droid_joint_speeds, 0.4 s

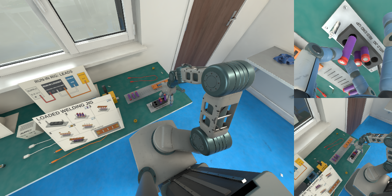R joints 120 -113 22 117 -3 30 -100, 371 -179 103, 20 2 -98, -7 100 0, 14, tips 0 -15 157, 98 0 156, 0 17 157, -97 0 155. Torso joints 539. Base. Head -23 57. Camera 4 136 768, 50 -21 -84, -39 -92 0

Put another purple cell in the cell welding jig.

[-0.04, 0.02, 0.06, -0.03, 0.01, -0.01, 0.01, 1.00, 0.000, -0.003, 0.003, 0.017, 0.000, -0.009, 0.000, 0.008, 0.005, -0.019, 0.000, -0.009, 0.000, 0.000, 0.000, 0.000, 0.00, 0.00]
